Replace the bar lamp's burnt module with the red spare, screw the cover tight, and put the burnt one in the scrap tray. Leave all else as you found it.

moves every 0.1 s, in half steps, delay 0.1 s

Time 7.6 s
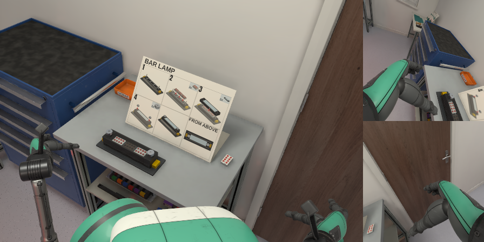C542 R591670359491562578597487521096t515488623i521606624m504606625r487607622l472604602e605697258 L413684424540553575591488460096t515512623i521394624m504394625r487393622l472396602e431727332

hold
R500496500 L500496500
R499484498e486504509 L499486498e507494510
R498470499e474502512 L498474499e512484517
R498458499e469490509 L498460499e514470519
R498452499e471478509 L500454500e510462520
R499442498e472472513 L500444500502500499500e506456525
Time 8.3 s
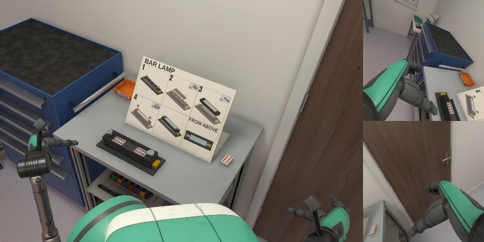C542 R591665359491562578597487521096t515488623i521606624m504606625r487607622l472604602e602696260 L413680424541553575591488459096t515512623i521394624m504394625r487393622l472396602e433724335

R500444500e474470512 L500444500e503456522
R500452500e476468505 L500450500e503458518
R500456500e479468500 L500456500e506458513
R500460500e480468498 L500460500e509460508
R500458500e481468500 L502458499e507458510
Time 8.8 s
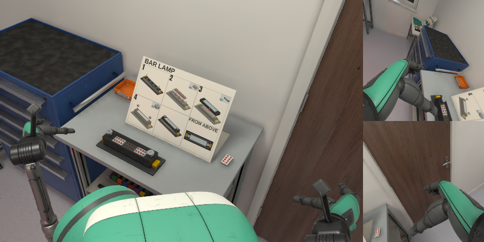C542 R591652358491562578597487521096t515488623i521606624m504606625r487607622l472604602e596688263 L412666424541552575591488459096t515512623i521394624m504394625r487393622l472396602e434714340

R500460500e481468500 L502460499e509460510
R501458502e482468501 L500456500e508458512
R501458502e482466501 L500456500498500501500e508458512
R502456499e482466501 L501456502e510456512
R500456500e480466502 L501456502e512456513
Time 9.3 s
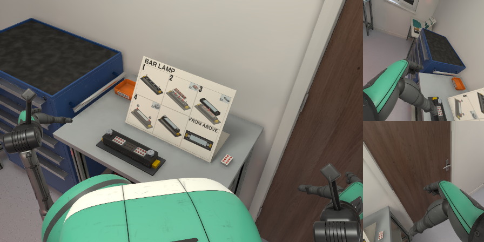C542 R591641359491562578597487521096t515488623i521606624m504606625r487607622l472604602e591679263 L413656424541552575591488460096t515512623i521394624m504394625r487393622l472396602e436703343

R500458500e480466504 L500456500e514456512
R500458500e480468504 L502456499e514456512
R502458501e479470506 L502456499e517458514
R502460501e475472508 L502458501e519458515
R501466502e472476504 L501464502e527460513
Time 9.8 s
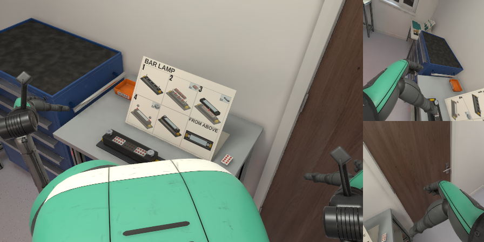C542 R591630359491562578597487521096t515488623i521606624m504606625r487607622l472604602e586671265 L413644424540553575591488460096t515512623i521394624m504394625r487393622l472396602e440692346

R500478500e471484502 L500476500e532466509
Re475498506 L500490500e528482510
Le516496510
hold
hold
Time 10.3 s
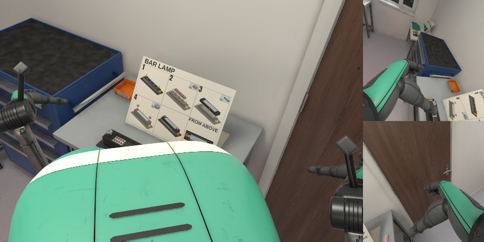C542 R591626359491562578597487521096t515488623i521606624m504606625r487607622l472604602e580668266 L413640424541553575591488460096t515512623i521394624m504394625r487393622l472396602e446686348

hold
hold
L500496500
L506494506500504506500
L521488521503512518500
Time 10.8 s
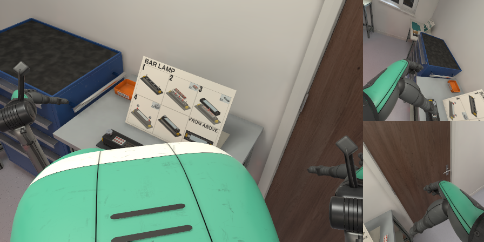C542 R591625359491562578597487521096t515488623i521606624m504606625r487607622l472604602e580668266 L413639424540553575591488460096t515512623i521394624m504394625r487393622l472396602e446686349

L539480538506522532500
L559474555507532544500
L581474565510540553500
L605478570513548563500
L632488570517554570500
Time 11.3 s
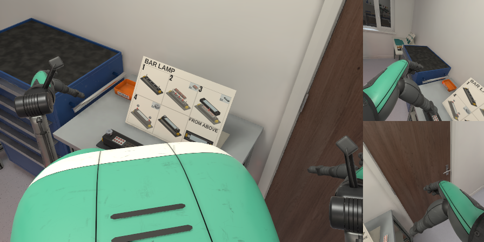C542 R591625359491562578597487521096t515488623i521606624m504606625r487607622l472604602e580668266 L427635436538562568576520439096t515512623i521394624m504394625r487393622l472396602e441685349

L656502565521560575500
L675522551523564576500e459488481
L686542533525568574500
L689564509525568570500
L686582485526568563500
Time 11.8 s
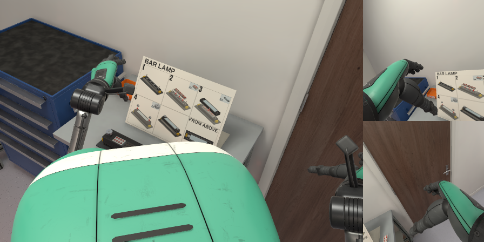C542 R591625359491562578597487521096t515488623i521606624m504606625r487607622l472604602e580668266 L467640448528573562508563423096t515512623i521394624m504394625r487393622l472396602e431682346

L675592463527566554500
L655596446524562545500e465484481
L631594435521556535500e471486482
L607584432519548528500
L581572436515538521500
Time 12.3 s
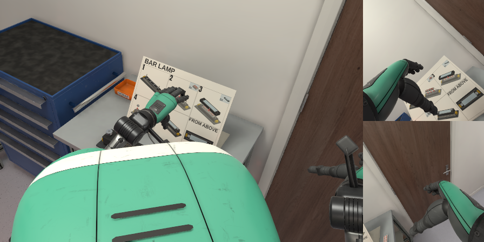C542 R591625359491562578597487521096t515488623i521606624m504606625r487607622l472604602e580668266 L506663437530572563445566450096t515512623i521394624m504394625r487393622l472396602e423679342

L557554447510530514500
L535534464504520507500
L516516483
hold
hold
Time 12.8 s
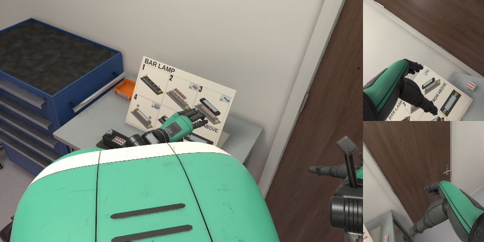C542 R591625359491562578597487521096t515488623i521606624m504606625r487607622l472604602e580668266 L517673427534571561431564465096t515512623i521394624m504394625r487393622l472396602e419676340

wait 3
L500498500
hold
L500496500
hold
L500498500
hold
hold
B500504501
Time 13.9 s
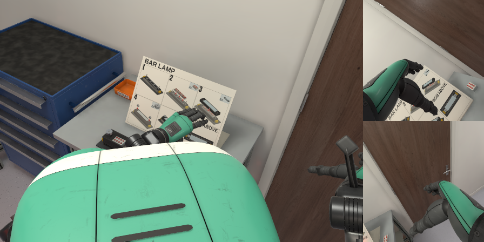C542 R591625359491562578597487521096t515488623i521606624m504606625r487607622l472604602e580668266 L517673428535571561431564465096t515512623i521394624m504394625r487393622l472396602e418676341

B500509503
B500515506
B501520508
B501527510
B501532512
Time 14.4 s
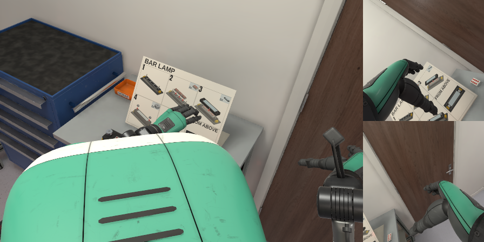C542 R586625365490562578597487523096t515488623i521606624m504606625r487607622l472604602e577668271 L510673433534571562432564464096t515512623i521394624m504394625r487393622l472396602e414676344

B501537514
B501542515
B501546517
B500550518
B501553520
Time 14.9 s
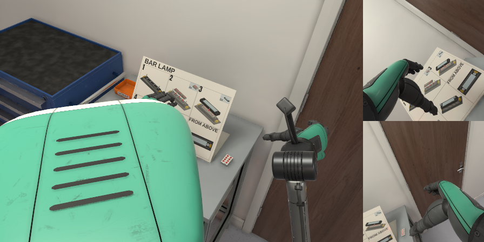C542 R569625386486562577595487528096t515488623i521606624m504606625r487607622l472604602e566668290 L490673449530571564434564460096t515512623i521394624m504394625r487393622l472396602e399676355

B501556521
B501558522
B500560522
B501561522
B501561523
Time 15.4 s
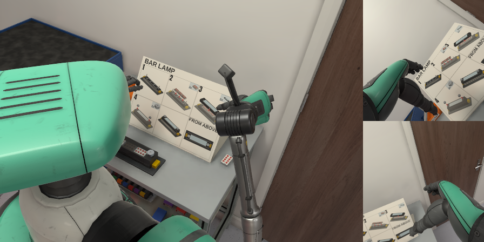C542 R542625413480562576593487535096t515488623i521606624m504606625r487607622l472604602e547668317 L459673471525571566437564456096t515512623i521394624m504394625r487393622l472396602e376676369

B501561523
B500560522
B501559521
B501557521
B501554520
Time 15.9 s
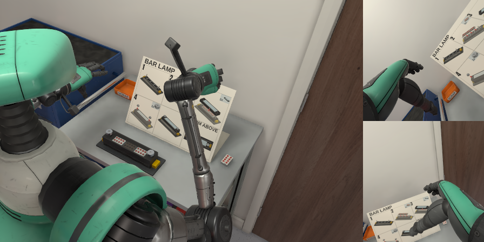C542 R512625440474562574590487542096t515488623i521606624m504606625r487607622l472604602e524668344 L425673490520571567441564451096t515512623i521394624m504394625r487393622l472396602e350676383

B500551519
B501547518
B501543516
B501539514
B501534512
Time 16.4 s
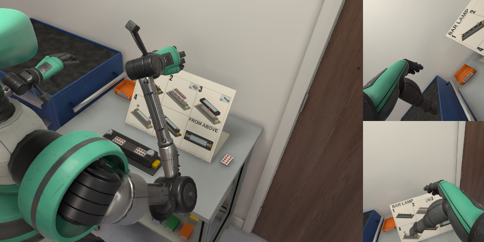C542 R487625459470562572587487547096t515488623i521606624m504606625r487607622l472604602e504668365 L396673504516571568444564447096t515512623i521394624m504394625r487393622l472396602e328676392

B501528511
B500523509
B500517506
B500511504
hold
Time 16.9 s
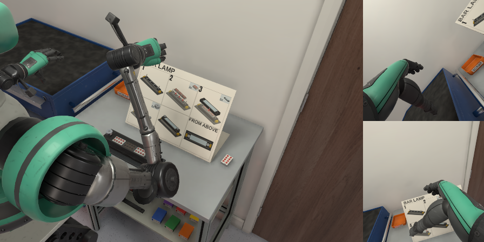C542 R473625468468562571586487550096t515488623i521606624m504606625r487607622l472604602e493668376 L381673510514571569446564445096t515512623i521394624m504394625r487393622l472396602e316676397

hold
hold
hold
Li498500500m500512501r500507501l500501501
Li496500500m500543488r500533498l501518507
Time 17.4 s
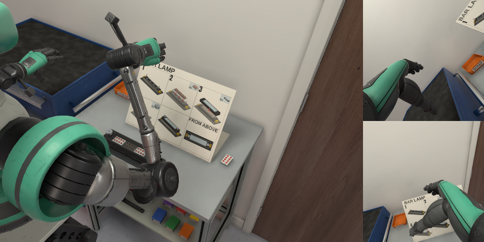C542 R473625468467562571585487550096t515488623i521606624m504606625r487607622l472604602e492668377 L381673510514571569445564445096t515512623i521394624m504394625r487393622l472396602e315676397

Li495500500m501558464r502561474l505549500
Lm502542455r502553453l507562474
Li498500500m502518467r504528453l505541454
Lr502506474l503513461
Lm500502493r500501492l500499483
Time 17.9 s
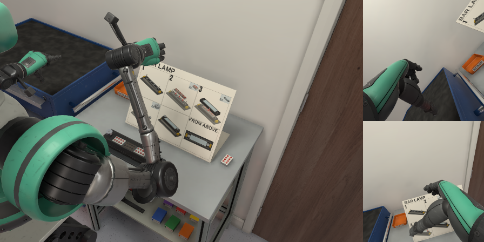C542 R473625468467562571585487550096t515488623i521606624m504606625r487607622l472604602e492668377 L381673510514571569446564445072t515512623i516395624m506456580r490460574l478462571e315676397

Lm500500496r500500495l501500495
Rm500499500 Ll501500497
Ri498500500m500488501r500494501l500499500 Lr500500498
Ri496500500m500457488r500467498l502482507 Lr500500499l500500499
Ri495500500m502443464r502439474l505451500
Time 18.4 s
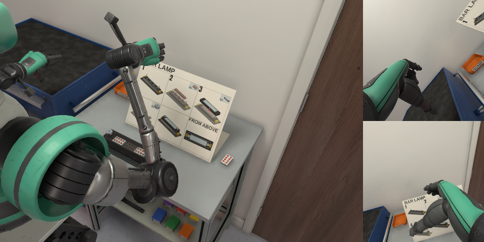C542 R473625468467562571585487550096t515488623i520606624m504597626r487602622l472603603e492668377 L381673510514571569446564445072t515512623i515394624m506456575r490460567l479461560e315676397

Rm502458455r502446453l507438474
Ri498500500m502482467r504472453l505458452
Rl503486463
Rm500498493l500502483
Rm500500496l500501496
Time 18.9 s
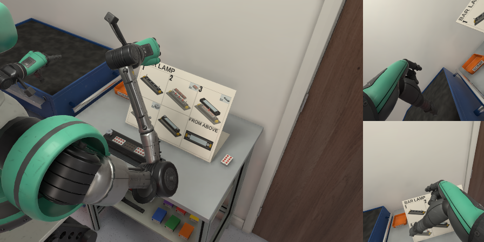C542 R473625468467562571585487550072t515488623i515605624m506543578r490539570l478538564e492668377 L381673510514571569446564445072t515512623i515394624m506456575r490460566l479461560e315676397

R508506498499500498500t500501500r500500498l501500498
R520518492497498497500i500499500r500501496l501500498
R540532486492496494500t500505502i500495502r500501497
R557548481489496491500t500501500i500499500
R570558476486494490500t500502501i500499501
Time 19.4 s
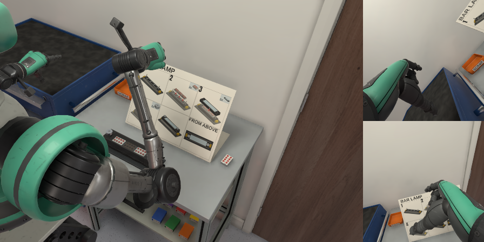C542 R478630467468566569584486552067t515491624i515603625m506544575r490540566l479539560e493669373 L381673511514571569446564445072t515512623i515394624m506456575r490460566l479461560e315676397

R577566472484494490500
R581568471484494488500t500502501i500498501
R581570471484494488500
R579568472484492488500t500503500i500495501
R579570472486494488500t500517503i500481503m500500498r500500498l500500498
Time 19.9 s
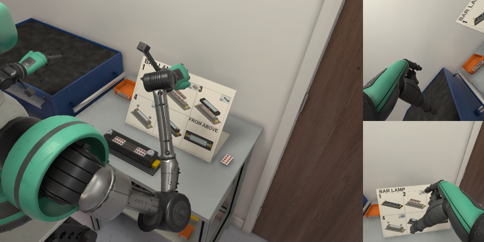C542 R498647459472577557580486559065t515493624i515601625m506544575r490540566l479539560e500672356 L381673510514571569446564445072t515512623i515394624m506456575r490460566l479461560e315676397

R579570472486494483500t500503500i500498500m500500499r500500499l500500499
R579572472492496480500t500512501i500489501m500500499e514492429
R579570472495496476500t500493498i500508498m500500501r500500501l500500501
R577572472497496476500t500500499i500500499
R577570472497496476500t501519500i501482500m500500498r500501498l500500499
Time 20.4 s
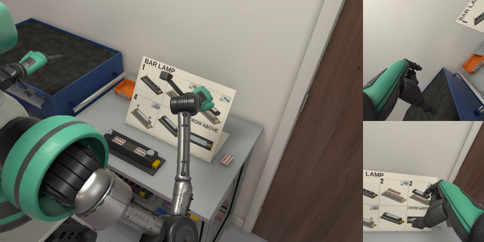C542 R518666452482585549574478564052t515501625i515592627m506544574r490540566l479539559e503671338 L381673510514571569446564445072t515512623i515394624m506456575r490460566l479461560e315676397

R577572470497496476500t500500499i500501499m501500500r500501500l501500500
R577572472495496476500t500512499i500489499m500500499r500500499l500500499
R575576477491494478500t499490498i499510498m500500501r500500501l500500501
R572580488484494482500t500496499i500504499m500500501
R569584500474496489500t500493500i500507500r500500501
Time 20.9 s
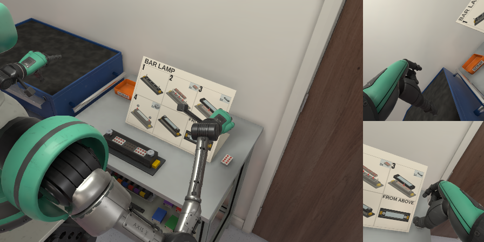C542 R538684445497590544565468569042t515508625i515586626m506544573r490540565l479539559e504668326 L381673510514571569446564445072t515512623i515394624m506456575r490460566l479461560e315676397

R566588509465496496500t500499500i500499500
R563590514462496499500t500501500i500499500
R559588515462496499500t500503500i500497500
R555582515464496498500t501514500i501488500m500500499r500500499l500500499
R547570511468496497500t500501500i500499500m499500500r500499500l501500500
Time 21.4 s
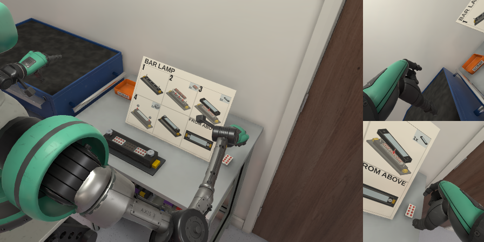C542 R555707447499599516561488578044t515507624i515587626m506544574r490540566l478539560e508665339 L381673511514571569446564445072t515512623i515394624m506456575r490460566l479461560e315676397

R536556510476496497500t500511499i500490499m500500499r500500499
R523536508485498498500t499496500i499504500m500500501r500500501
R509516503
hold
R499500498t500497500
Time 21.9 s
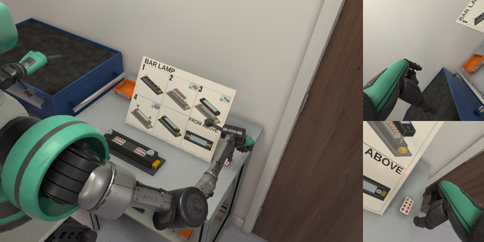C542 R561718448499600500559500581039t515510625i515584626m506544574r490540566l479539560e509663353 L381673511514571569446564445072t515512623i515394624m506456575r490460566l479461560e315676397

hold
R500502500
R492512509
R482524516498500499500
R476532518
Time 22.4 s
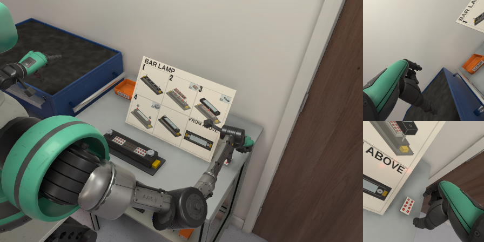C542 R561719448500600500559500580041t515508625i515585626m506544575r490540566l479539560e509664353 L381673510514571569446564445072t515512623i515394624m506456575r490460566l479461560e315676397

R478532517
R485530511
R492526507
R498526501
R500524500
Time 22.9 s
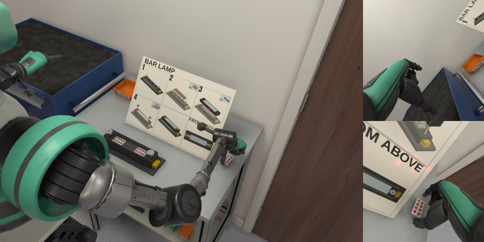C542 R557727451500600499559500580041t515508625i515585626m506544575r490540566l479539560e506666357 L381673510514571569446564445072t515512623i515394624m506456575r490460566l479461560e315676397

R500516500
hold
hold
R499500498t500502500
Rt500505500i500497500
hold
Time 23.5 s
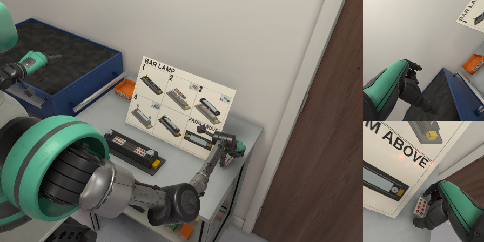C542 R557730452500600500559500580041t515509625i515585626m506544575r490540566l479539560e505667357 L381673510514571569446564445072t515512623i515394624m506456575r490460566l479461560e315676397

Rt500504500i500497500
Rt500503500i500496500
Rt500503500i500496500
Rt500503500i500495500
Rt500504500i500494500
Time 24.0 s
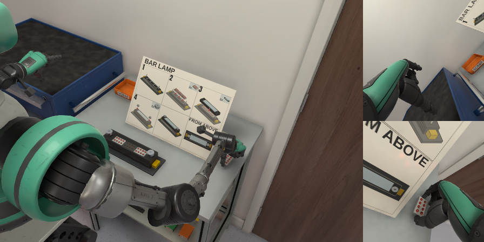C542 R557730451500600500559500580032t515515625i515579626m506544575r490540566l479539560e505667357 L381673510514571569446564445072t515512623i515394624m506456575r490460566l479461560e315676397

Rt500504500i500494500
Rt501502499
Rt501510499i501489498m500500498r500500498l500500498
Rt501517497i502483496m500500497r500500497
Rt501520496i502481495m500500497r500500497l500500497
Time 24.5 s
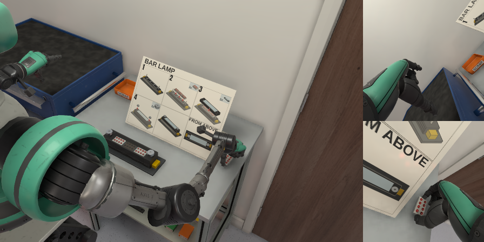C542 R557730451500600500559500580028t515516624i515575626m506544573r490540565l479539559e505667357 L381673510514571569446564445072t515512623i515394624m506456575r490460566l479461560e315676397

Rt501522496i502481496m500500497r500500497
Rm500500497r500500497l501500498
Rt502521496m500500497r500500497l501501498
Ri503480495m500500497r500500497l501501498
Rm500500497r500500497l500500498
Rt501520496m500500497l500500498
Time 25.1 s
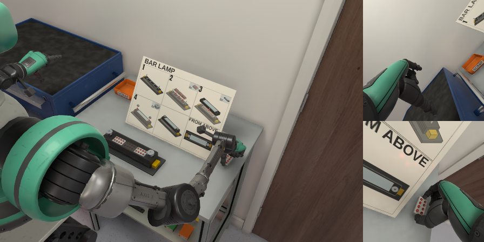C542 R557730451500600499559500580027t515517624i515575626m506544568r490540560l479540555e505667357 L381673510514571569446564445072t515512623i515394624m506456575r490460566l479461560e315676397

hold
R500498500m500500497r500501498l500501498
hold
hold
R498478501m500501499r499502499l500501499
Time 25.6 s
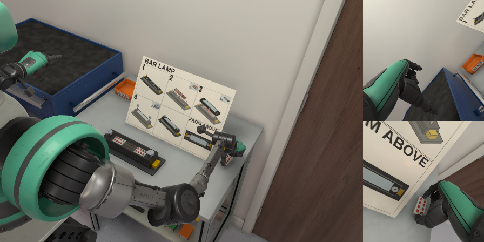C542 R557730451500600500559500580027t515517624i515574625m506544563r491541557l479541551e505667357 L381673510514571569446564445072t515512623i515394624m506456575r490460566l479461560e315676397

R498458501
R496448495500498500500
R494454487500492500500
R491464478500482500500
R487472471501472502500
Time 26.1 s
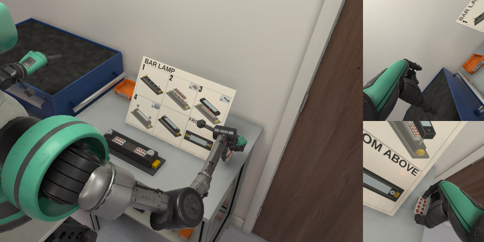C542 R556720450501600500557500583027t515517624i515574625m506545562r490542556l478542551e507665354 L381673511514571569446564445072t515512623i515394624m506456575r490460566l479461560e315676397

R482480462501464502500
R479482458501460502500
R476484457498458501500
R473484460499458502500
R474486468501460502500
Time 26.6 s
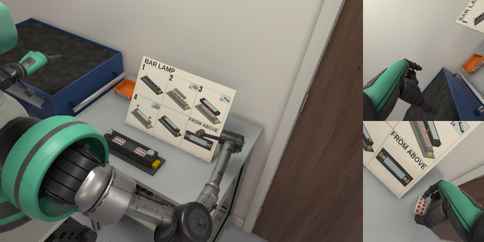C542 R551715440501600500528500596027t515517624i516574625m506545562r490542556l478542551e511663341 L381673510514571569446564445072t515512623i515394624m506456575r490460566l479461560e315676397

R473490479501460502500
R473494487501460502500
R472494492499458502500
R470496492498458501500
R467496493500460500500
